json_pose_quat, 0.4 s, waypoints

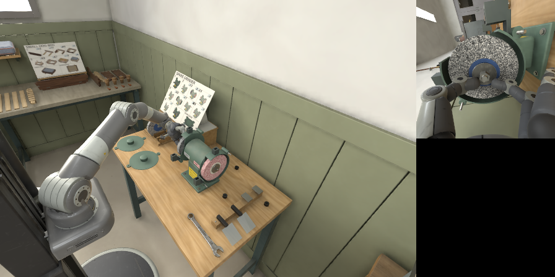R 649 141 170, 6 -100 -5, 22 7 -97, 22, tips 0 -24 158, 30 123 159, 0 22 161, -30 124 157. Base. Camera 125 -645 882, 52 62 -58, 79 -61 5
{"arm": {"position": [0.649, 0.141, 0.170], "rotation": [0.098, 0.058, 0.724, -0.681], "gripper": 0.022, "thumb": [0.000, -0.024, 0.158], "index": [0.030, 0.123, 0.159], "middle": [0.000, 0.022, 0.161], "ring": [-0.030, 0.124, 0.157]}, "base": [0.000, 0.000, 0.000]}

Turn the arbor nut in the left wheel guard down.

{"arm": {"position": [0.625, 0.142, 0.171], "rotation": [0.102, 0.059, 0.724, -0.680], "thumb": [0.000, -0.023, 0.158], "index": [0.030, 0.125, 0.156], "middle": [0.000, 0.021, 0.160]}, "base": [0.000, 0.000, -0.001]}
